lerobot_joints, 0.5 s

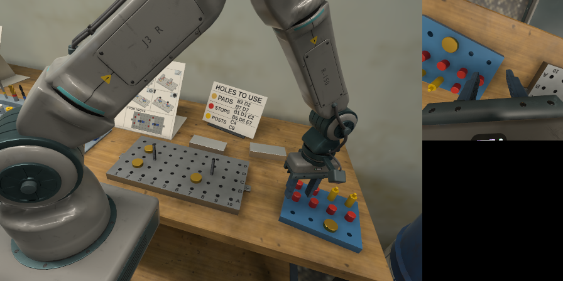R joints 53 41 -6 101 7 38 -86, 340 -441 108, 1 0 -100, -39 92 0, 48. Torso joints 591. Base. Camera -131 -283 552, 80 15 -58, 25 -96 9
{"j1.pos": 53.2, "j2.pos": 40.9, "j3.pos": -5.9, "j4.pos": 101.4, "j5.pos": 6.7, "j6.pos": 37.7, "j7.pos": -85.9, "grip.pos": 43, "t1.pos": 591.4, "forward.pos": 0.0, "left.pos": 0.0, "turn_left.pos": 0.0}

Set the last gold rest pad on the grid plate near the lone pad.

{"j1.pos": 60.4, "j2.pos": 53.3, "j3.pos": -5.6, "j4.pos": 80.7, "j5.pos": 7.0, "j6.pos": 45.7, "j7.pos": -89.0, "grip.pos": 43, "t1.pos": 591.5, "forward.pos": 0.0, "left.pos": 0.0, "turn_left.pos": 0.0}
